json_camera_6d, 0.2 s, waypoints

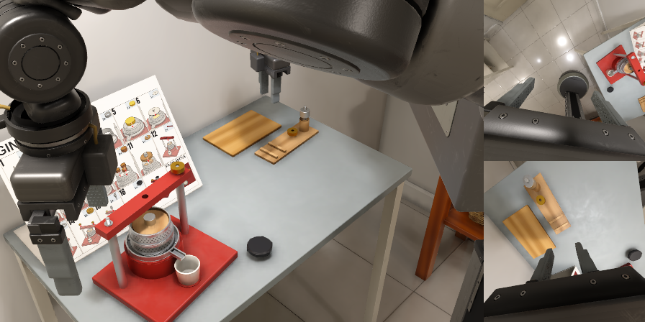R 69 -168 1367, 2 79 61, 49 52 -70, 42. L -158 75 550, 3 79 61, 1 -61 79, 110. Base. Camera 909, -2 -79 -61
{"right": {"position": [0.069, -0.168, 1.367], "rotation": [0.874, -0.312, 0.373, 0.486, 0.521, -0.702], "gripper": 0.042}, "left": {"position": [-0.158, 0.075, 0.550], "rotation": [-1.000, 0.015, 0.023, 0.010, -0.611, 0.792], "gripper": 0.110}, "base": [0.000, 0.000, 0.000]}

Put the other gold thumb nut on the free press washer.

{"right": {"position": [0.101, -0.179, 1.417], "rotation": [0.919, -0.258, 0.297, 0.393, 0.557, -0.732], "gripper": 0.042}, "left": {"position": [-0.158, 0.075, 0.550], "rotation": [-1.000, 0.014, 0.023, 0.009, -0.610, 0.792], "gripper": 0.110}, "base": [0.000, 0.000, 0.000]}
